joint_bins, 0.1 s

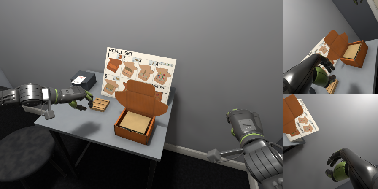R joints 18 105 -11 115 58 -27 30, 513 -437 1068, 59 -22 -77, 80 30 53, 13, tips 15 33 125, 24 61 125, 6 61 126, -10 40 66, -21 39 60. L joints 96 61 -90 119 66 -41 29, 513 144 978, 34 -17 -93, -71 60 -37, 12, tips 15 -33 124, 23 -60 125, 7 -61 125, -10 -40 66, -21 -39 60. Torso joints 325. Base. Camera 76 -218 1506, 73 19 -65, 28 -96 3

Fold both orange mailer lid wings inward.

138 114 131 129 132 104 122 35 128 128 128 128 128 128 128 128 128 128 128 128 128 128 128 128 128 128 128 128 128 128 33 128 128 128 128 128 128 128 128 128 128 128 128 128 128 128 128 128 128 128
